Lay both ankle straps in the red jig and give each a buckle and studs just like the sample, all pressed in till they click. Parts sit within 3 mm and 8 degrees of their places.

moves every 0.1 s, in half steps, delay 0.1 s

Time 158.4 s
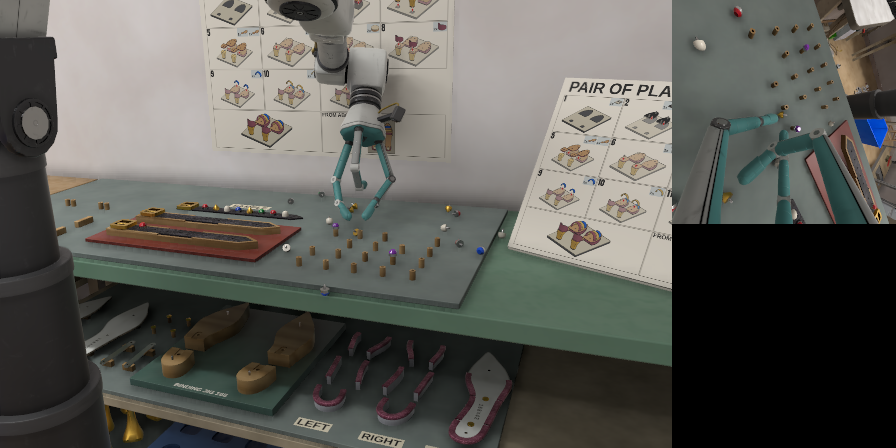C517 R506578516487580441406472483040t500482700i462478623m485508700e489482478

R499518466500522504500e549514473
R493518474e529514481
R491514482
R493510488
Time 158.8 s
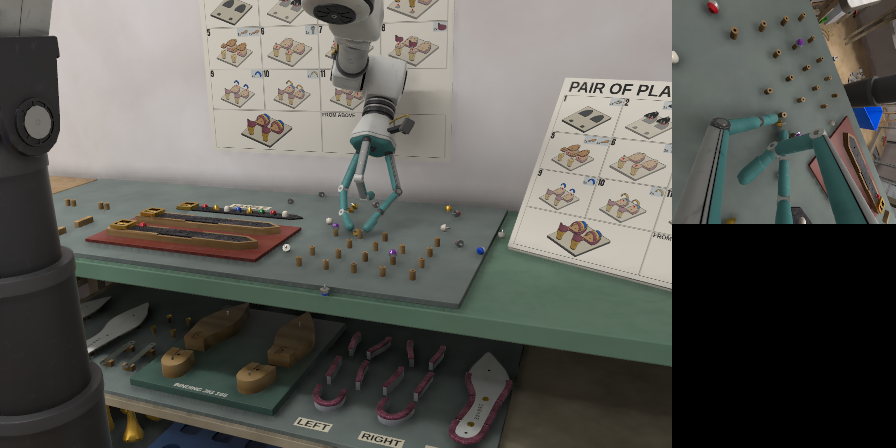C517 R506582512479579443405470494040t500482700i462478623m485508700e500484473

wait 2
Rm499501499
Rm498501499
Rt500499500
Rm500500501
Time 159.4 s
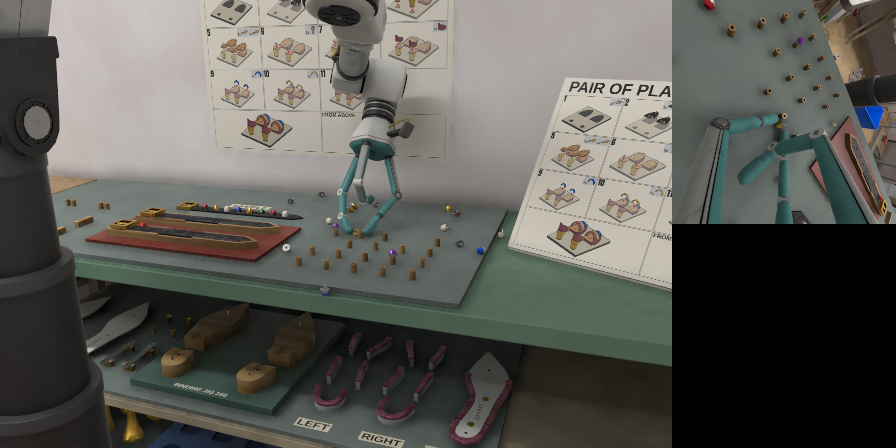C517 R506583511479579443405470494040t500483699i462478623m484509699e501484472

Rt500502501m502499501
hold
Rm502498501
Rt500502501m502498501
Rt500503501m503498500
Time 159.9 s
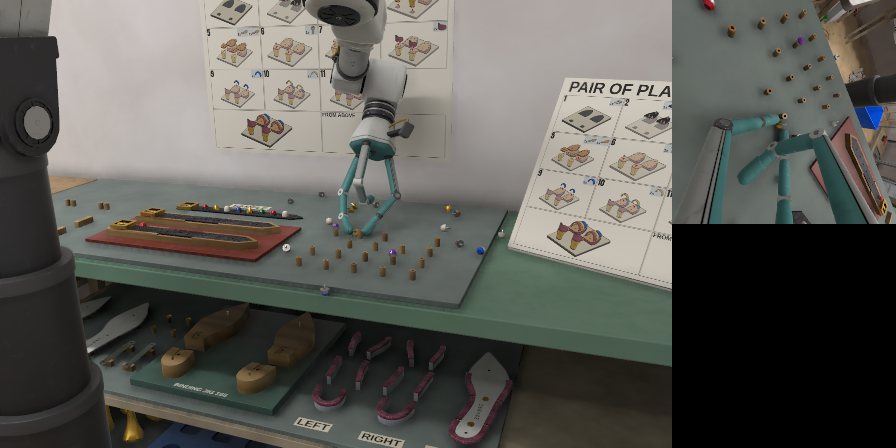C517 R506583511479579443405470494037t500485700i462478623m486508700e501484472

Rt500503500m504497499
Rt500505499m504497499
Rm505496498
Rt500505498
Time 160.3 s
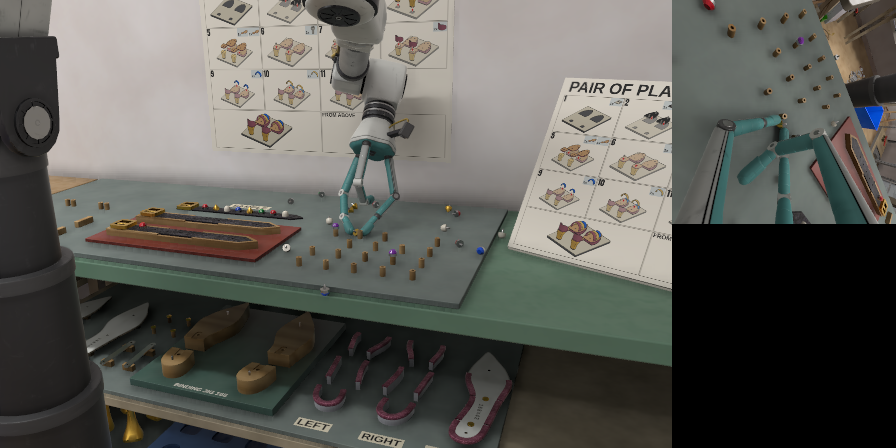C517 R506583511479579443405470494033t500488700i462478623m489507700e501484471

Rt500503498
Rm504495498
Rm503494498
hold
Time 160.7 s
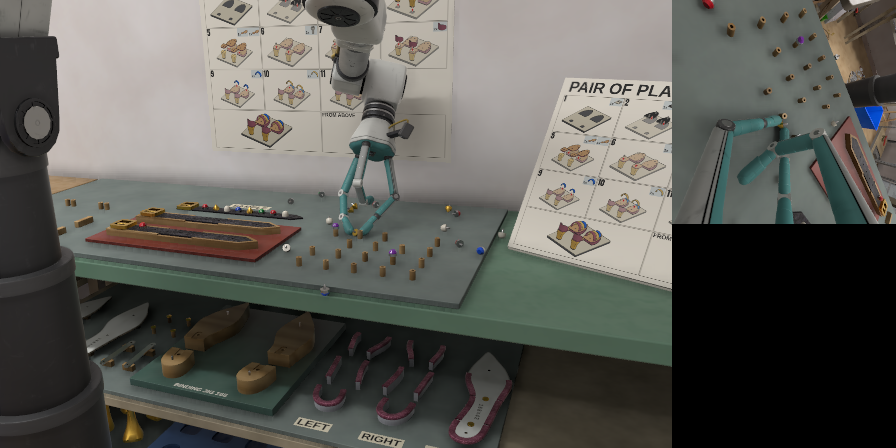C517 R506583511478579443405470494033t500488699i462478623m489507700e501485471

Rt500504499
Rt500504500
hold
R496492498503502495500
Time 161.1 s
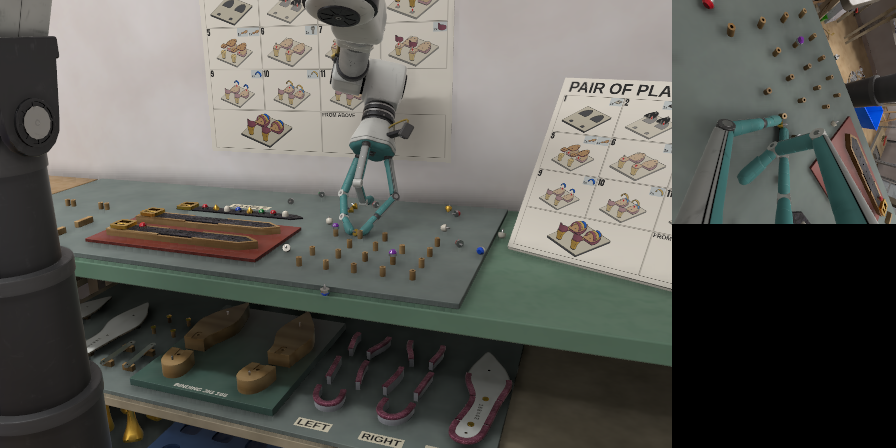C517 R506583511478579443405470494033t500488700i462478623m489506700e501485471

R495486497505506485500
R492480498510510476500
R489478499515516465500
R484478501522524451500
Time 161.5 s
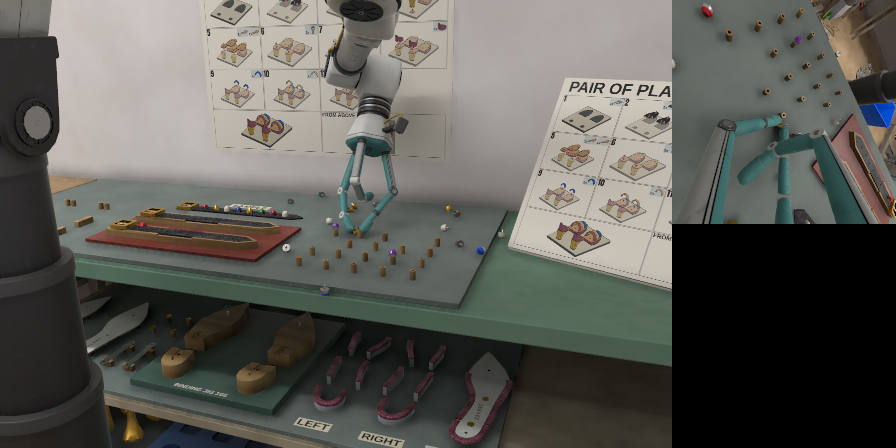C517 R506582512484582446403478496033t500489700i462478623m489506700e509483468

R479482506530530439500
R474486507539538428500
R471490510550546420500e543484465
R467494513561552416500e525496476
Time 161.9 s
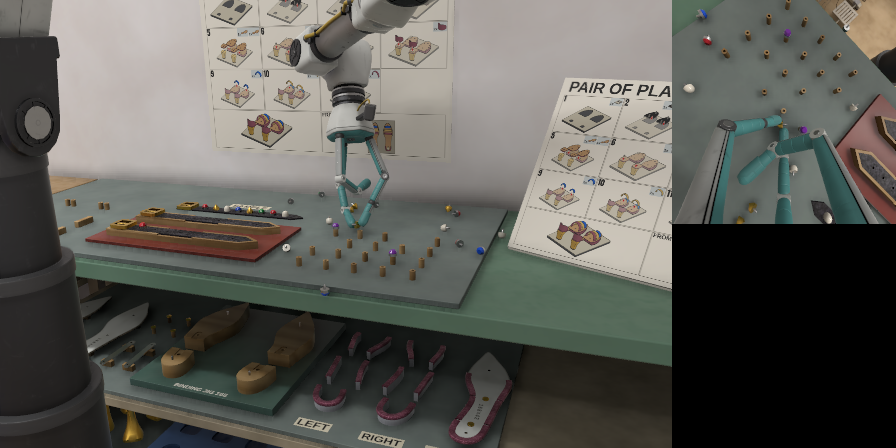C517 R505580514506592462401512511033t500489700i462478623m488506700e521479459

R466500515571554414500e503514490
R465508517580554419500
R465516517587552422500
R470520516583544434500
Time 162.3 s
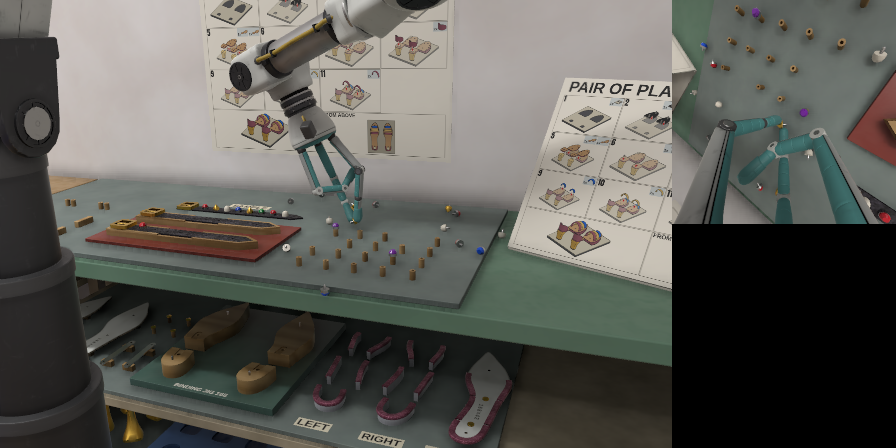C517 R503581518543590491424542549033t500489700i462478623m488506700e523480457

R474524512572534448500
R482518509550522466500
R491512505529512481500
hold
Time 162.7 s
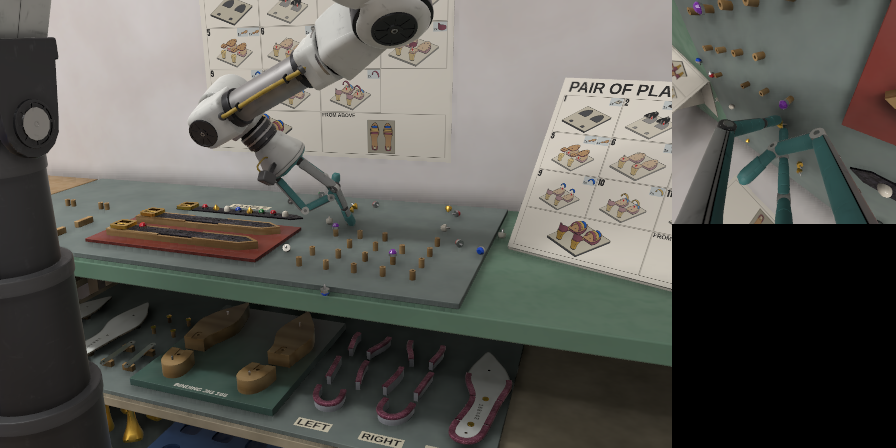C517 R501583522566574511446536576033t500489700i462478623m488506700e515491458

hold
hold
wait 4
R498502499
R498504499501498498500
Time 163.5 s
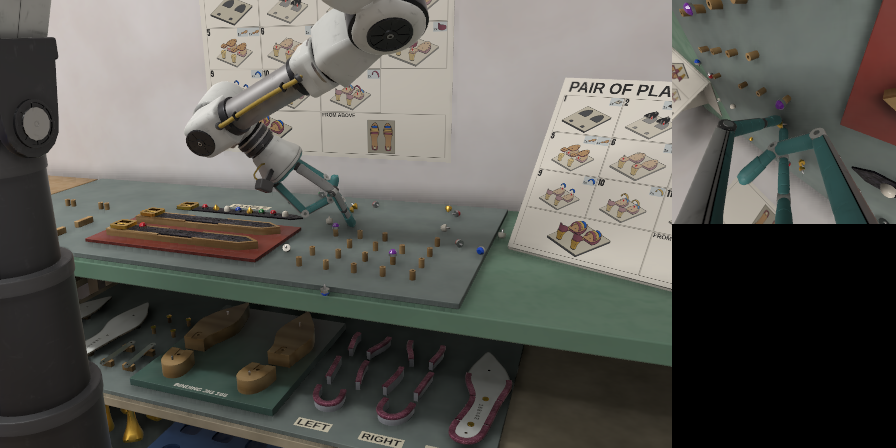C517 R501584522568572513448535578033t500489700i462478623m488506700e514493458

R496506498
R496504498
R496502498500500500500
hold
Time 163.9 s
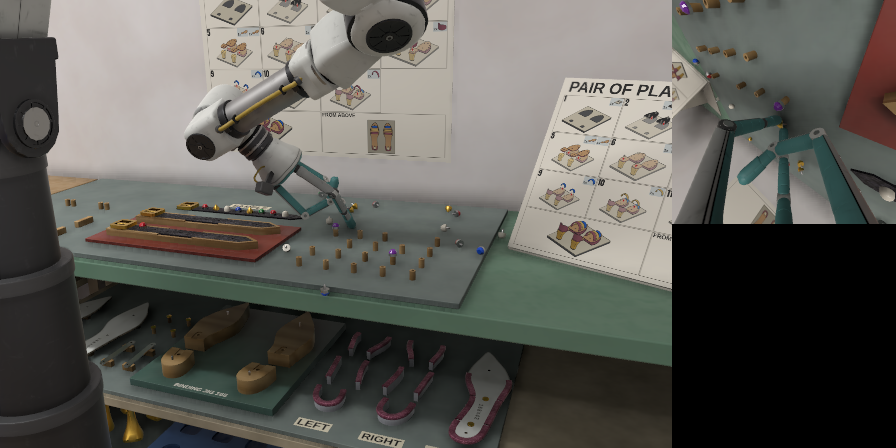C517 R501585522568572514448535578033t500489700i462478623m488506700e513493458

hold
hold
hold
Rt500498499m497502500
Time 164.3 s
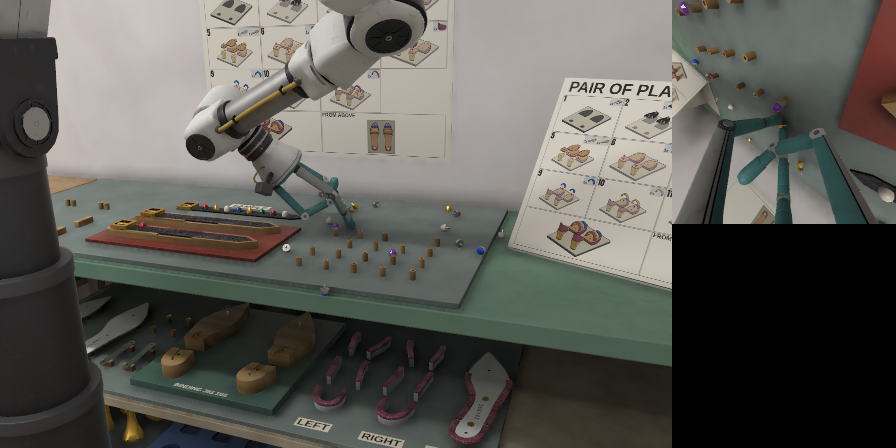C517 R501585522568572514448535578033t500489700i462478623m488506700e513493458

Rm498502500
Rm498502499
Rt500497500m499501500
Rt500497500
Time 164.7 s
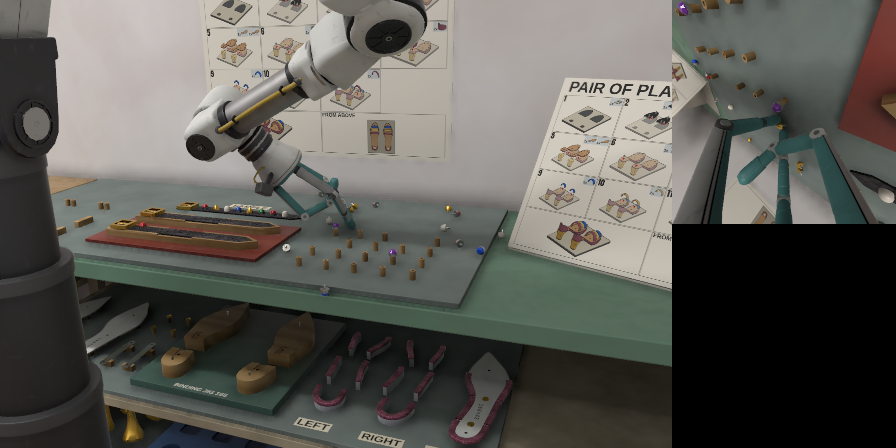C517 R501585522568572514448535578036t500487699i462478623m486508700e513493458

Rt500497500
Rt500497500
Rt500498500
hold
